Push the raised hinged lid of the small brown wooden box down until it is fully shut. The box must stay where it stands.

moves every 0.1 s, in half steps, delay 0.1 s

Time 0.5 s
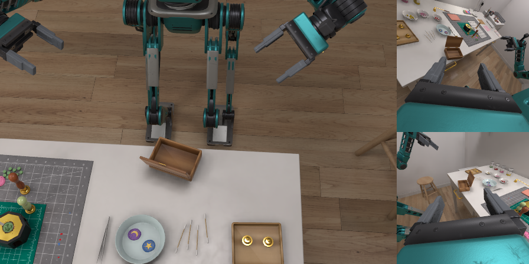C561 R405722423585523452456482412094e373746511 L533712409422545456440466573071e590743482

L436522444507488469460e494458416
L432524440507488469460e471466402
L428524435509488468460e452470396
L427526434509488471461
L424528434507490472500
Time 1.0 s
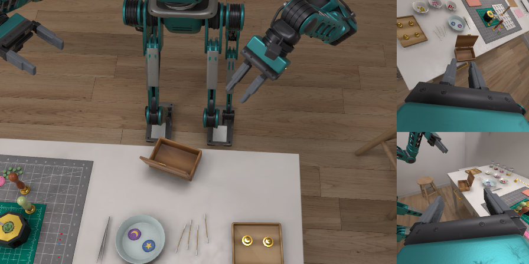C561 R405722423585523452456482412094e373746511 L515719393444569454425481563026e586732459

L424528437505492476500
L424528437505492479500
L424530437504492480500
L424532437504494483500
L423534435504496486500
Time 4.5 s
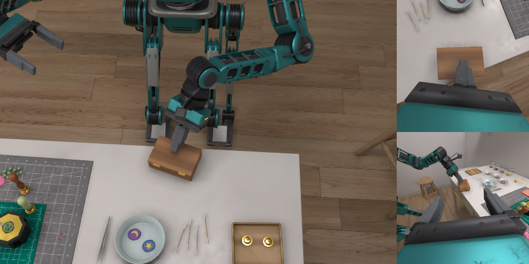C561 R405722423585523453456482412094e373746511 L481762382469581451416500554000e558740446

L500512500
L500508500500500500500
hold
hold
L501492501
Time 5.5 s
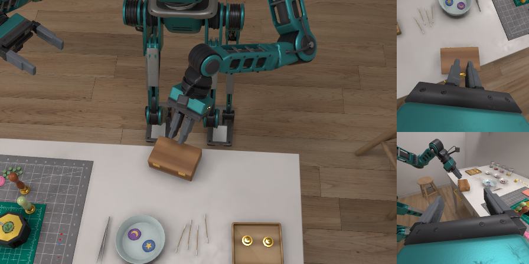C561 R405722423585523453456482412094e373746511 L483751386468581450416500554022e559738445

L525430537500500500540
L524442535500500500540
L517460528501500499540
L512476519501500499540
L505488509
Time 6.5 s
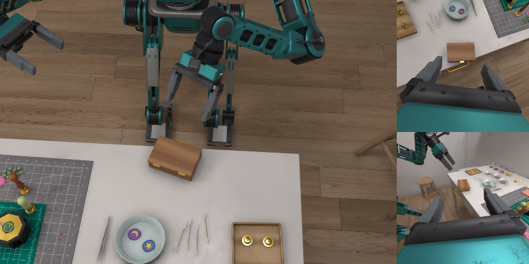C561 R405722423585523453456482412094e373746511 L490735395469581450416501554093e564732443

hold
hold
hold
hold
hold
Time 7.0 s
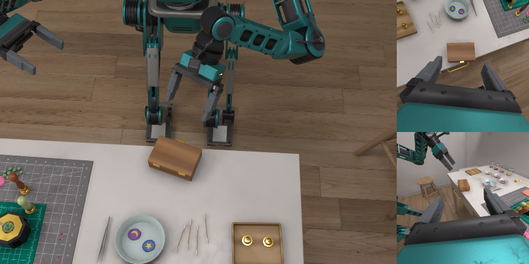C561 R405722423585523453456482412094e373746511 L490735395469581450416501554093e564732443

hold
hold
hold
hold
hold
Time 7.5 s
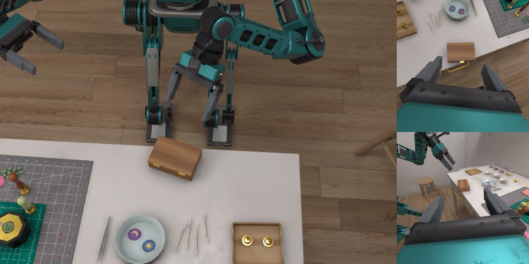C561 R405722423585523453456482412094e373746511 L489735395469581450416501554093e564732443

done
